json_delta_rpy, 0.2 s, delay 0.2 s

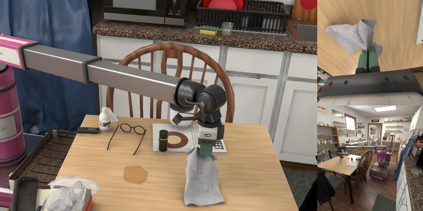R 1071 -594 864, 1 1 -100, -2 100 1, 2. Camera 1086 -1605 1533, -15 88 -46, 98 18 3

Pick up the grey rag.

{"arm": {"grip": 0.00}}
